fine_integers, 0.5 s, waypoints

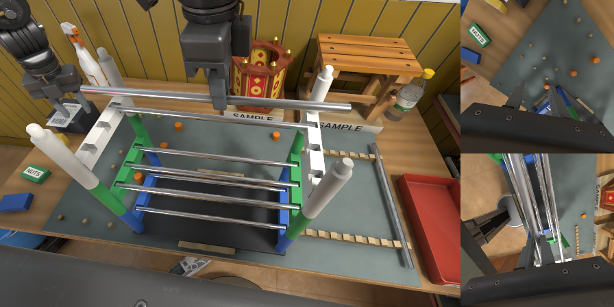R 389 67 485, 0 -6 -100, 100 -2 0, 13. L 512 507 280, 0 0 -100, 49 -87 0, 44. Base. Head 9 54. Camera 121 13 717, 58 9 -81, 15 -99 0
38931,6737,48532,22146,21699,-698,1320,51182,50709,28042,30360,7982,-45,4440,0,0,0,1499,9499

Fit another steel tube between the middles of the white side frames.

38860,7662,41996,21854,22078,-631,6,51259,50599,28057,30368,7984,-58,4440,2,0,-1,1493,9497
